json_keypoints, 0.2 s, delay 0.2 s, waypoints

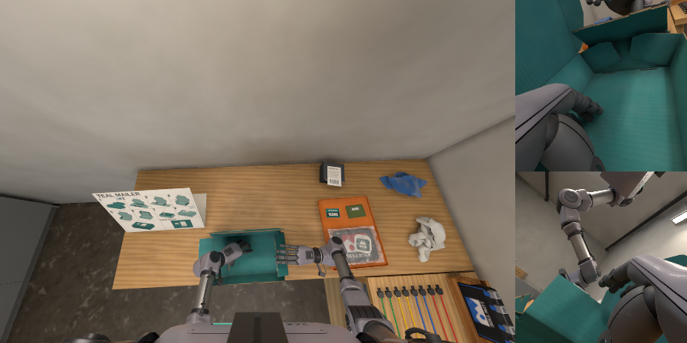R 131 -117 912, 1 87 -49, 1 49 87, 96, tips 15 -12 122, 26 104 125, 5 106 125, -16 106 122, -40 102 103. L 128 84 818, -19 -25 -95, -64 77 -7, 96, tips 15 13 123, 26 -105 124, 5 -106 125, -16 -106 122, -40 -102 103. Base. Head 0 69. Camera 216 0 1793, 36 0 -93, 0 -100 0
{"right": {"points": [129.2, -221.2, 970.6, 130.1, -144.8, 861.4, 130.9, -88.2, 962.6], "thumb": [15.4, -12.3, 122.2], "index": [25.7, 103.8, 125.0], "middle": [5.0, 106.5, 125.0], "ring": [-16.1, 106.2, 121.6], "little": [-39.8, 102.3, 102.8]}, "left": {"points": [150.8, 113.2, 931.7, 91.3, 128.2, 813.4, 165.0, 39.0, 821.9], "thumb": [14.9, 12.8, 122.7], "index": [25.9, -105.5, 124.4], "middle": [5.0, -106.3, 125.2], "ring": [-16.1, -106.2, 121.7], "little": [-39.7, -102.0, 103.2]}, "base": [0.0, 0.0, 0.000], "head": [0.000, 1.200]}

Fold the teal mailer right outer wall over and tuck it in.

{"right": {"points": [130.1, -216.6, 970.3, 131.0, -135.2, 867.2, 131.7, -85.5, 962.0], "thumb": [15.9, -6.8, 123.1], "index": [25.6, 105.7, 124.8], "middle": [5.0, 106.3, 124.6], "ring": [-16.0, 106.3, 121.6], "little": [-40.0, 102.3, 102.7]}, "left": {"points": [148.2, 114.4, 920.2, 92.5, 124.7, 801.3, 160.0, 40.4, 811.9], "thumb": [6.6, -7.4, 126.3], "index": [25.9, -105.4, 124.4], "middle": [5.0, -106.5, 125.2], "ring": [-15.0, -92.8, 124.3]}, "head": [-0.001, 1.200]}
